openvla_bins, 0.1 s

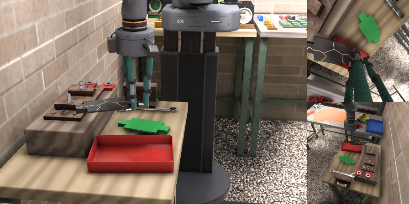R -46 -4 1034, 1 92 39, 27 -38 89, 37. Base. Camera 521, -1 -93 -37

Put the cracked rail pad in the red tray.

139 140 122 128 120 125 39 128 128 128
